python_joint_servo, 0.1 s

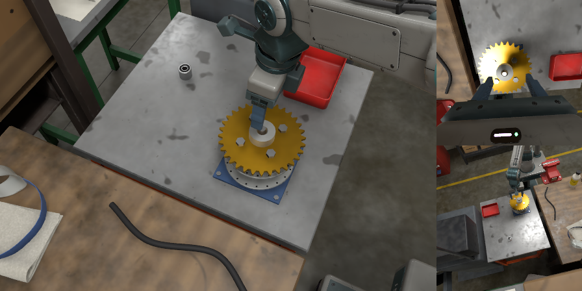R joints 13 17 -14 95 6 66 -29, 512 -198 143, 6 0 -100, 0 -100 0, 72. Torso joints 434. Camera 383 213 702, 26 -46 -85, -90 -44 -4
arm.servo_j([0.223, 0.290, -0.249, 1.661, 0.105, 1.148, -0.503])
arm.gripper.move(0.072)
torso.move(0.434)

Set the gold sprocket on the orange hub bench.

arm.servo_j([0.205, 0.331, -0.242, 1.697, 0.091, 1.120, -0.480])
